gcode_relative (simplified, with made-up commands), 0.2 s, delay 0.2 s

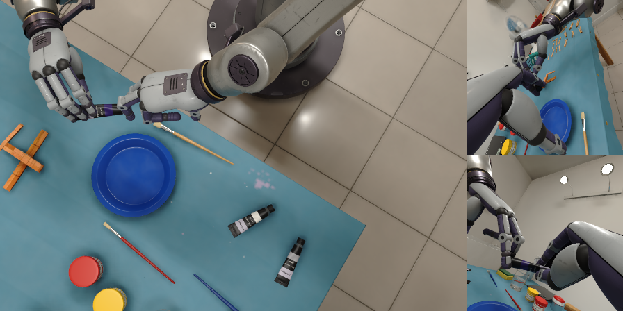R 705 15 929, 37 79 -50, 34 38 86, 2, tips 16 38 137, 23 56 137, 5 57 138, -12 57 132. L 624 116 901, 25 -2 -97, -57 81 -17, 105, tips 16 5 137, 29 -121 135, 5 -110 138, -11 -31 88. Camera 716 344 1683, -13 -10 -99, -61 79 0

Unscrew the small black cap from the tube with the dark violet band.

T1 G91 G1 X0.0 Y-0.1 Z0.0 A0.0 B0.0 C0.0 S0.0
T2 G91 G1 X-0.2 Y-0.5 Z0.1 A-0.3 B0.5 C0.2 S103.1
T2 M100 (middle) 0.0 3.3 0.6
